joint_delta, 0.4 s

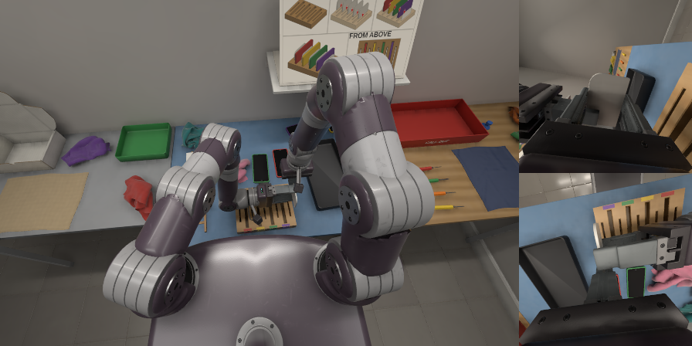R joints -9 24 31 111 0 13 6, 372 -138 963, 0 0 -100, -7 100 0, 3. L joints -21 84 7 104 -66 -96 76, 337 -135 944, 7 -100 0, 1 0 -100, 59. Torso joints 814. Base. Head -3 60. Camera 9 -4 1672, 49 -2 -87, -5 -100 0

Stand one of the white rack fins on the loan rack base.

R501500500500504500495497 L499499500500501500501513 E500499
